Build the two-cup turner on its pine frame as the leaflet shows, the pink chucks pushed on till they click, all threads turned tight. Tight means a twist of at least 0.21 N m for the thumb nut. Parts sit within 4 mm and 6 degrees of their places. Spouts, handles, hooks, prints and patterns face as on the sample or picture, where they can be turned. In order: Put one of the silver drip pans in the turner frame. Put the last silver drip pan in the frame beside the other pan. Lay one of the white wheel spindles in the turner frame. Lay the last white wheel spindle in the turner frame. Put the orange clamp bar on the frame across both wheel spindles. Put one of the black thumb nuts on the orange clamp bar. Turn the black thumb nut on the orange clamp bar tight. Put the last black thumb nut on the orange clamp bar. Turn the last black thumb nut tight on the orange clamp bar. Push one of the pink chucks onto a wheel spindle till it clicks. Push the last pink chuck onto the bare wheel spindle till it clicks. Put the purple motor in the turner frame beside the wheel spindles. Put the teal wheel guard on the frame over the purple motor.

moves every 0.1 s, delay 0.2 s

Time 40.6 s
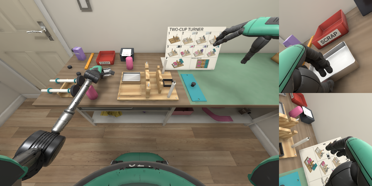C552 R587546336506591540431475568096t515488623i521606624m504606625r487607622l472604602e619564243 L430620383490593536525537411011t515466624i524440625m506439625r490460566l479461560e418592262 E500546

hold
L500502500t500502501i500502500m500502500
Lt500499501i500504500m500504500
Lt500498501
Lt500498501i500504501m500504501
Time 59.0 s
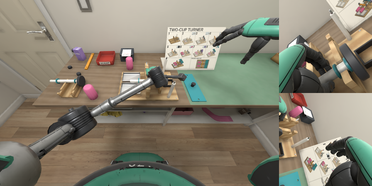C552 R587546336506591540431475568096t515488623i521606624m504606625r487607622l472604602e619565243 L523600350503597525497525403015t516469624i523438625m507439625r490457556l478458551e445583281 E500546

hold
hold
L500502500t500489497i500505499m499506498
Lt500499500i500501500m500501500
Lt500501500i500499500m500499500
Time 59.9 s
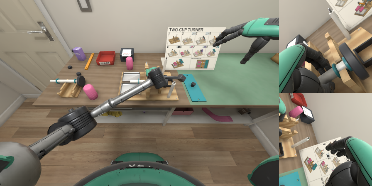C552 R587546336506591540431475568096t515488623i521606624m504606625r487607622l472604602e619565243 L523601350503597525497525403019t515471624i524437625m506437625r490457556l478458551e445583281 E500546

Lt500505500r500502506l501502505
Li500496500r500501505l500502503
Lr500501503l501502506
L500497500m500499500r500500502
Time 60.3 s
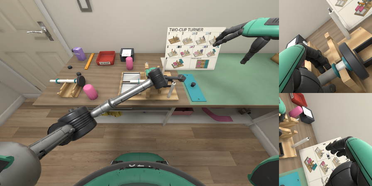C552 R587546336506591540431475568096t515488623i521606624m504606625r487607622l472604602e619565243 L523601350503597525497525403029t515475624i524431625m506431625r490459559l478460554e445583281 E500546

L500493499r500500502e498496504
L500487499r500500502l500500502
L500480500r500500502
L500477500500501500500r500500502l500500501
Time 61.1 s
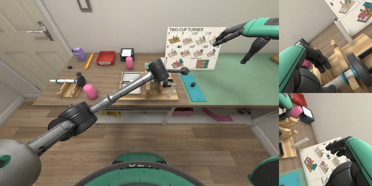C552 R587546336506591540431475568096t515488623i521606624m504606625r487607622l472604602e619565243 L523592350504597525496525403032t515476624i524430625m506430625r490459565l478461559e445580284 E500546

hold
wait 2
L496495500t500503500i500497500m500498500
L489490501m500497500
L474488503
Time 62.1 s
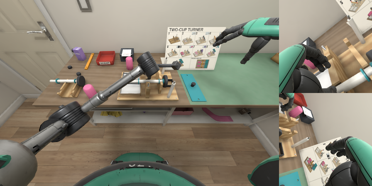C552 R587546336506591540431475568096t515488623i521606624m504606625r487607622l472604602e619565243 L511586352504597525497525403037t515479624i524427625m506427625r490460566l478461559e439580283 E500546

L444499505e457499484
L444500506500499501500
L444500506
L443502505
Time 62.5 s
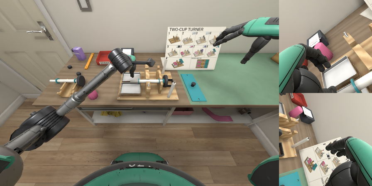C552 R587546336506591540431475568096t515488623i521606624m504606625r487607622l472604602e619565243 L488585354504597525497525403037t515479624i524427625m506427625r490460566l478461559e420580278 E500546

L443502505
L443503506e462488476
L444503506500499501500e464485476
L443504505
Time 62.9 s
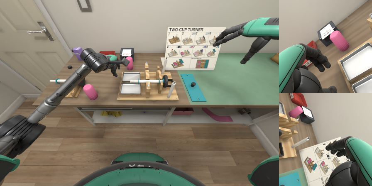C552 R587546336506591540431475568096t515488623i521606624m504606625r487607622l472604602e619565243 L464586356503597525498525403037t515479624i524427625m506427625r490460566l478461559e404578269 E500546

L444504505
L444505505
L444506506
L444507506
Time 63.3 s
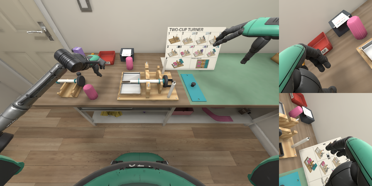C552 R587546336506591541431475568096t515488623i521606624m504606625r487607622l472604602e619565243 L441588358502597525498525403037t515479624i524427625m506427625r490460566l478461559e391572259 E500546

L444507505500499501500
L444508505
L444509505
L444511505
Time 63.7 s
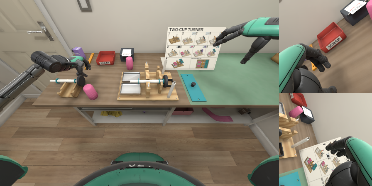C552 R587546336506591540431475568096t515488623i521606624m504606625r487607622l472604602e619565243 L418591361501597525499525403037t515479624i524427625m506427625r490460566l478461559e382564250 E500546

L445512506
L449514505501499501500
L455516504
L469516503
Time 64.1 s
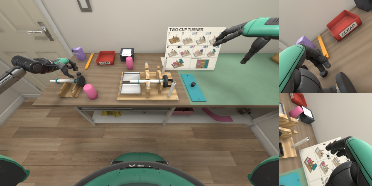C552 R587546336506591541431475568096t515488623i521606624m504606625r487607622l472604602e619565243 L395596363501597525499525403037t515479624i524427625m506427625r490460566l478461559e378558245 E500546

L483513502
L494507501
hold
hold
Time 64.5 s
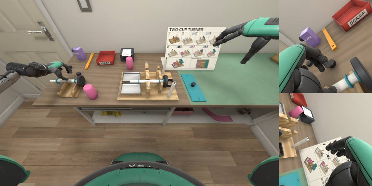C552 R587546336506591540431475568096t515488623i521606624m504606625r487607622l472604602e619565243 L383602364500597526499526403037t515479624i524427625m506427625r490460566l478461559e378558244 E500546

hold
L500500499
L500502499e499497500
L501506500e500499500
L501511500t500498500i500501500
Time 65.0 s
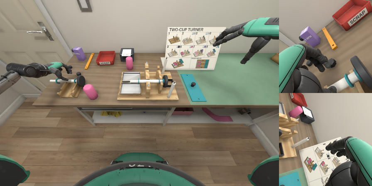C552 R587546336506591540431475568096t515488623i521606624m504606625r487607622l472604602e619565243 L383602364500597526499526403037t515479624i524427625m506427625r490460566l478461559e378559244 E500546

L501516499t500493499i500503499m500503499r500500499
L500517499t500498500i500502500m500502500r500499500
L500517500500499500500t500496500i500502500m500502500r500499500
L500515500t501490498i499505499m500504499r500500498l501499498
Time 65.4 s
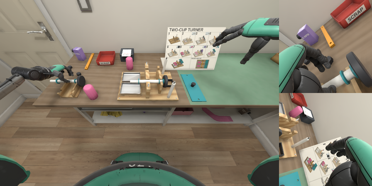C552 R587546336506591540431475568096t515488623i521606624m504606625r487607622l472604602e619565243 L384607364500597525499525403032t515476624i524429625m506428625r490460566l478461559e378559244 E500546

L500512500t500499500i500501500m500501500r500501500l501500500
L500508500t500504501
hold
Lr500500501l500500501
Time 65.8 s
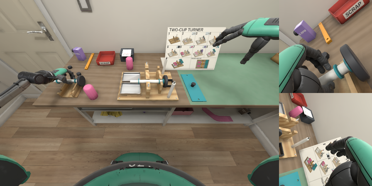C552 R587546336506591540431475568096t515488623i521606624m504606625r487607622l472604602e619565243 L384613364500597525500525403025t516471623i523432625m506431624r490460565l479461558e379562244 E500546

Lt500501500
Lt500494499i500504500m500504500
hold
Lt500495500i500504500m500504500
Lt500497500i500504500m500504500
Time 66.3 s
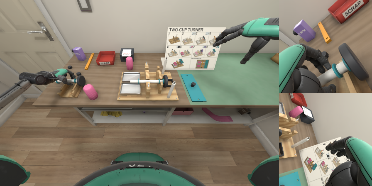C552 R587546336506591540431475568096t515488623i521606624m504606625r487607622l472604602e619565243 L384613364500597526500526403027t515474624i524432625m506432625r490460566l479461560e380563244 E500546

Lt500497500i500504500m500504500
Lt500497500i500504500m500504500
Lt500499500m500504500
Lt500497499m500501499
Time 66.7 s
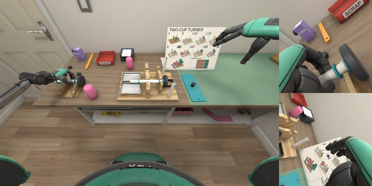C552 R587546336506591540431475568096t515488623i521606624m504606625r487607622l472604602e619565243 L384613364500597526500526403019t515470624i524436625m506436625r490460566l479461560e380563244 E500546

Lt501489497i499505498m500504498r500499498l500500498
Lt501482494i499508497m499506497r500500497
Lt502481494i499509497m499508497l501500497
Lr500500497l501499497
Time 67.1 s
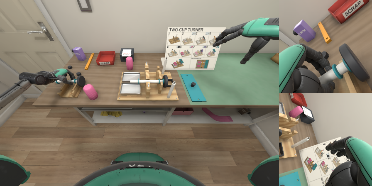C552 R587546336506591540431475568096t515488623i521606624m504606625r487607622l472604602e619565243 L384613364500597525500525403017t515469624i524438625m506437625r490460565l479461559e380563244 E500546

Lm500509497r500500497
Lt502482494r500500497l500500498
Li498509497r500500497l500500498
L500496500
L500490500r500500497l500499498
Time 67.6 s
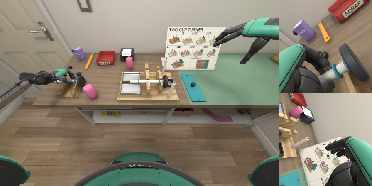C552 R587546336506591540431475568096t515488623i521606624m504606625r487607622l472604602e619565243 L384613364500597525500525403015t515468624i524438625m506438625r491460561l479460555e380563244 E500546

L501482500
L503475500
L513472501r499499499l500499498
L528472503
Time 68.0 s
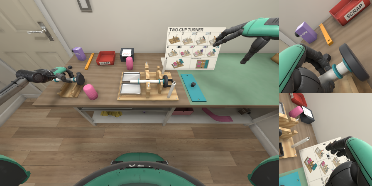C552 R587546336506591540431475568096t515488623i521606624m504606625r487607622l472604602e619565243 L384609364500597526500526403015t515468624i523438625m506438625r491460558l479460553e379561244 E500546

L543476504
L550479505r500499499l500499499
L552482505
L553483505
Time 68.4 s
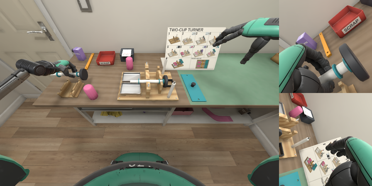C552 R587546336507591540431475568096t515488623i521606624m504606625r487607622l472604602e619565243 L397598365500597525500525403015t515468624i523438625m506438625r490459557l478459551e379560246 E500546

L553484505r500498499
L553485505
L554487504
L554488504
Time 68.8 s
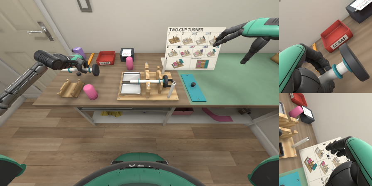C552 R587546336507591540431475568096t515488623i521606624m504606625r487607622l472604602e619565243 L418592367500597525500525403015t515468624i523438625m506438625r490458556l478458551e385566253 E500546

L554488505500500499500
L554489505e527507529
L555490505
L554491504
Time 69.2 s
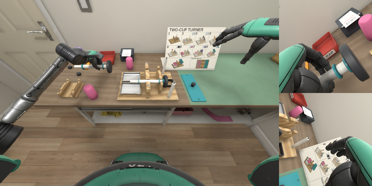C552 R587546336507591540431475568096t515488623i521606624m504606625r487607622l472604602e619565243 L440587370500597525500525403015t515468624i523438625m506438625r490457556l478458551e394572264 E500546

L554491504
L554492504
L555492505
L555494505
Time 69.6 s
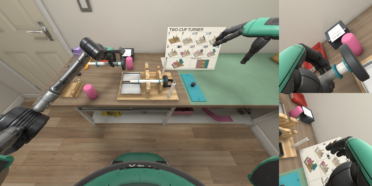C552 R587546336507591540431475568096t515488623i521606624m504606625r487607622l472604602e619565243 L463583371500597525500525403015t515468624i523438625m506438625r490457556l478458551e407574275 E500546

L555494505
L555496504e539492519
L555497504
L554499505
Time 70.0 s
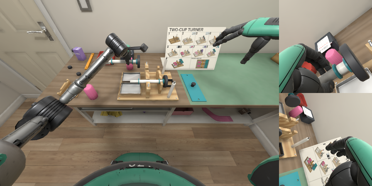C552 R587546336507591540431475568096t515488623i521606624m504606625r487607622l472604602e619565243 L486581374500597525500525403015t515468624i523438625m506438625r490457556l478458551e424574285 E500546

L554502505
L554506505
L550512504
L542520504e529489504
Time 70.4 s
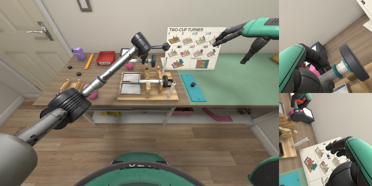C552 R587546336507591540431475568096t515488623i521606624m504606625r487607622l472604602e619565243 L508582376500597525500525403015t515468624i523438625m506438625r490457556l478458551e441570291 E500546

L528523503e514488505
L511520503e501491505
L500513501e495496503
Le495498502
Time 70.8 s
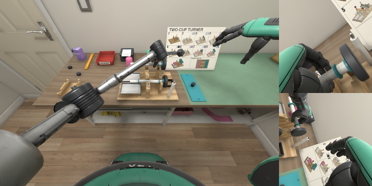C552 R587546336506591540431475568096t515488623i521606624m504606625r487607622l472604602e619565243 L523590377500597525500525403015t515468624i523438625m506438625r490457556l478458551e454565293 E500546

L499501499
hold
hold
hold
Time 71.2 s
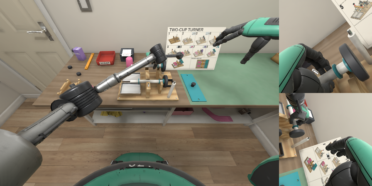C552 R587546336506591540431475568096t515488623i521606624m504606625r487607622l472604602e619565243 L523592378500597526500526403015t515468624i523438625m506438625r490457556l478458551e453564294 E500546

hold
L499501500
L499504500500501499500
L499506500
L499505500500501499500
L500504500
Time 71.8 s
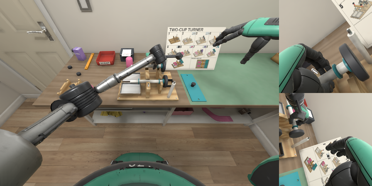C552 R587546336506591540431475568096t515488623i521606624m504606625r487607622l472604602e619565243 L523593378501597526500526403015t515468624i523438625m506438625r490457556l478458551e452565293 E500546

L500505500
L500505499
L500505499
L500505500
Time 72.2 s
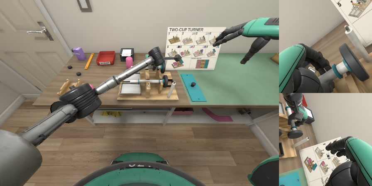C552 R587546336506591540431475568096t515488623i521606624m504606625r487607622l472604602e619565243 L523596378502597525499525403015t515468624i523438625m506438625r490457556l478458551e452566293 E500546

L500506500
L500505500
L500505499
L500505499
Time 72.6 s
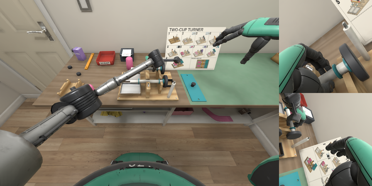C552 R587546336506591540431475568096t515488623i521606624m504606625r487607622l472604602e619565243 L523598378502597525499525403015t515468624i523438625m506438625r490457556l478458551e452567292 E500546

L500505500
L499503500
hold
hold
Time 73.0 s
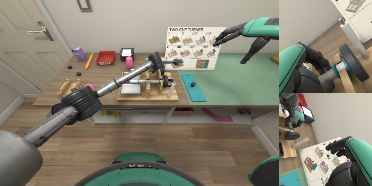C552 R587546336506591540431475568096t515488623i521606624m504606625r487607622l472604602e619565243 L523601378502597525499525403015t515468624i523438625m506438625r490457556l478458551e452568292 E500546

Lt501483494m499509496
Lt500485495i499507498m499507497
Lt500494498i500503499m500503499
Lt500501500i500499500m501500500
Li500499500m501499500
Lt500502500i500498500m500498500
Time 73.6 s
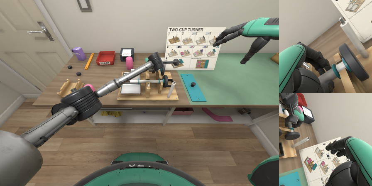C552 R587546336506591540431475568096t515488623i521606624m504606625r487607622l472604602e619565243 L523601378502597526499526403016t515468624i523438625m506438625r490457556l478458551e452568292 E500546

Lt500502500i500498500m500498500
Lt500505500i500496500m500495500
Lt500505500i500495500m500494500r500501502l500501501
Lr500502506l501502505
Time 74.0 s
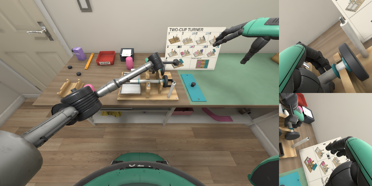C552 R587546336506591540431475568096t515488623i521606624m504606625r487607622l472604602e619565243 L523601378502597525499525403020t515471624i523435625m506436625r490457556l478458551e452568292 E500546

Lt500503500i500497500r500502505l501503505
Lr500502504l501502506
L500496500r500501505l500500503
L500492500l500500503
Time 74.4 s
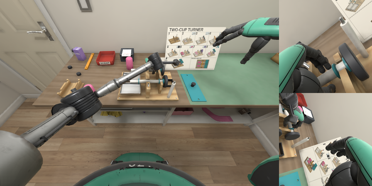C552 R587546336506591540431475568096t515488623i521606624m504606625r487607622l472604602e619565243 L523601378502597525499525403030t515476624i523431625m507430625r490459560l479460554e452568292 E500546

L500484500r500499503
L500478500r500500502
L500478500l500500501
L500484499
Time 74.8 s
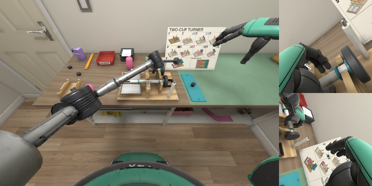C552 R587546336506591540431475568096t515488623i521606624m504606625r487607622l472604602e619565243 L523598378502597525499525403032t515477624i523430625m506430625r490460565l479461558e452567292 E500546

L500491500
hold
hold
hold
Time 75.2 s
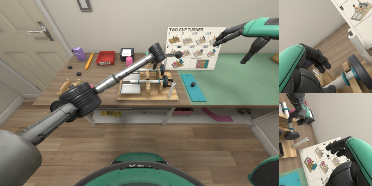C552 R587546336506591540431475568096t515488623i521606624m504606625r487607622l472604602e619565243 L523591378502597526499526403032t515477624i523430625m506430625r490460566l478461559e452565293 E500546

hold
hold
L500500499
hold
hold
L500500500
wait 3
Ri501500500m501500500r500484501l500495502
Ri502500500r500456492l502471507
Rm502500500r502437465l506442492
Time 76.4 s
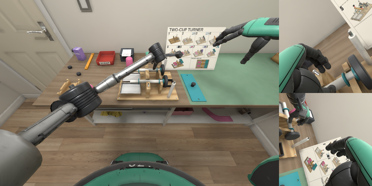C552 R587546336506591540431475568096t515488623i521606624m504606625r487607622l472604602e619565243 L523591378502597525499526403032t515477624i523430625m506430625r490460566l478461559e452565293 E500546

Ri502500500r503450448l507440464
Rr503476456l505464452
Rr501496478l502490466
Rl499502488
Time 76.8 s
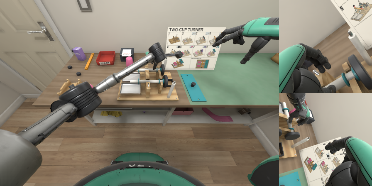C552 R587546336506591540431475568096t515488623i523605624m506606625r490540581l479540585e619565243 L523591378502597525499526403032t515477624i523430625m506430625r490460566l478461559e452565293 E500546

Rr500501496l500501496
Rr500500498 L495497498500501501500
Rr500500497 L489493497500502501500
L477487494501504502500e473500502
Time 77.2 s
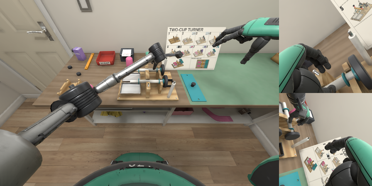C552 R587546336506591540431475568096t515488623i524605624m506606625r490540568l478539561e619565243 L523591378502597525499526403032t515477624i523430625m506430625r490460566l478461559e452565293 E500546

L466482491501507503500
L456478488502508504500
L452478486501509504500
L450478486501509505500
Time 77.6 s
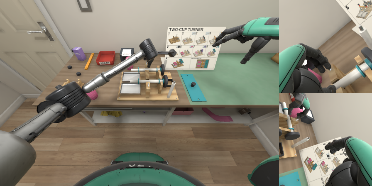C552 R587546336506591540431475568096t515488623i524605624m506606625r490540566l478539560e619565243 L512585375500596527491527404032t515477624i523430625m506430625r490460566l478461559e442565293 E500546

L449480486501510505500e448494487
L448481486502510505500e447492483
L447481486502510504500
L447482485501509505500
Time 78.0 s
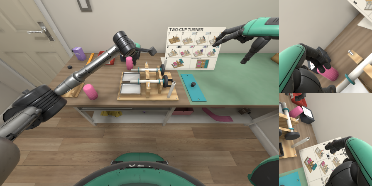C552 R587546336506591540431475568096t515488623i524605624m506606625r490540566l478539560e619565243 L492577369498596530477528407032t515477624i523430625m506430625r490460566l478461559e421565289 E500546

L447483485501509505500
L447485485501510505500
L447485486501510504500
L446486486501509504500
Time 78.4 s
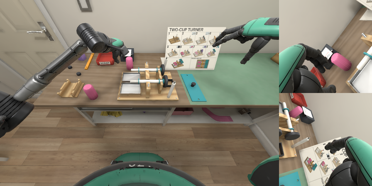C552 R587546336506591540431475568096t515488623i524605624m506606625r490540566l478539560e619565243 L470570364495594533463529412032t515477624i523430625m506430625r490460566l478461559e402561280 E500546

L446487485501509505500e462475461
L446489485501509505500
L446489485501509504500
L446492485501510504500
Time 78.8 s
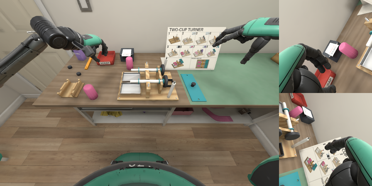C552 R587546336506591540431475568096t515488623i524605624m506606625r490540566l478539560e619565243 L448564358494593535450528418032t515477624i523430625m506430625r490460566l478461559e385554265 E500546

L446495485501510504500
L448500486502509504500
L452503487502508504500
L464506491501506503500
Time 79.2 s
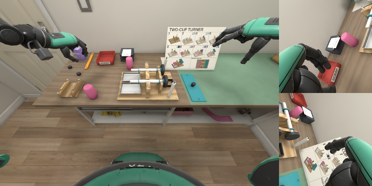C552 R587546336506591540431475568096t515488623i524605624m506606625r490540566l478539560e619565243 L426561352494592538438526426032t515477624i523430625m506430625r490460566l478461559e374541246 E500546

L477508494500504502500
L490507497
hold
hold
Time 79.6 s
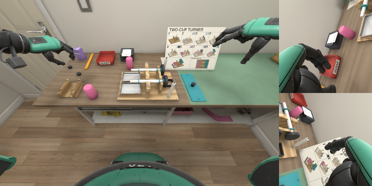C552 R587546336506591540431475568096t515488623i524605624m506606625r490540566l478539560e619565243 L412564348493591540431525432032t515477624i523430625m506430625r490460566l478461559e371531235 E500546

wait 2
B501503500
L500500500 B504508500
B507516500
B511524500
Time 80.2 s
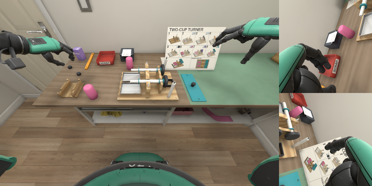C552 R587546336506591541431475568096t515488623i524605624m506606625r490540566l478539560e619565243 L412564348493591540431525432032t515477624i523430625m506430625r490460566l478461559e371531234 E500546

B514532500
B517538500
B519544500
B522550501
